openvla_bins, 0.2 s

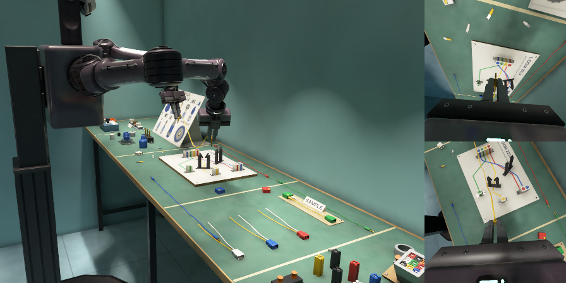R -2 -14 1362, -9 75 65, 99 -2 16, 7. L -164 -118 1744, 23 97 -12, 82 -12 56, 7. Base. Camera 526, 2 -97 -25

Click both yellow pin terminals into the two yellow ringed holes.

140 143 132 128 132 129 0 147 142 135 128 132 129 0 128 128 128
